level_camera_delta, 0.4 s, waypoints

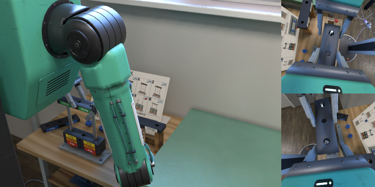R -203 682 1065, -57 76 32, 49 0 87, 76. L -272 651 1105, 41 88 -24, -49 -1 -87, 56. Base. Camera 920, -1 48 87, 100 1 0

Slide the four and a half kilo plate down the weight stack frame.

R500500500500500499500 L500495501500500500490 B500500500
